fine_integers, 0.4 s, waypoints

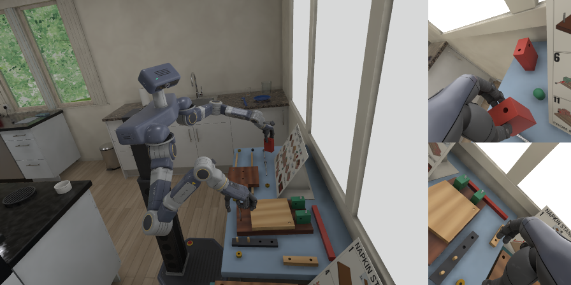R 413 -360 243, 0 0 -100, 98 17 0, 71, tips 15 3 124, 24 90 125, 7 89 125, -10 40 66, -21 39 60. L 564 439 139, 1 0 -100, -58 -82 -1, 29, tips 15 -24 124, 24 -68 126, 6 -68 125, -10 -41 56, -22 -41 51. Base. Camera 502 -1082 887, -19 88 -43, 98 15 -13
41284,-36011,24266,20176,24060,-4,7145,1520,330,12427,2359,9004,12538,650,8945,12519,-1010,4025,6604,-2137,3880,5960,56416,43904,13929,-29882,9510,-63,2864,1489,-2413,12446,2379,-6761,12566,646,-6793,12517,-1007,-4141,5648,-2163,-4137,5112,0,0,0

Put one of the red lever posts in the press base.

41343,-36036,24177,20176,24063,-4,7178,1528,326,12425,2355,9021,12537,646,8948,12520,-1014,4031,6623,-2160,3947,5860,50520,35951,15929,-27882,14603,15,1412,1699,-4519,11919,2198,-5612,12271,599,-5750,12151,-1007,-4341,5548,-2103,-4072,5174,-2,-2,-2
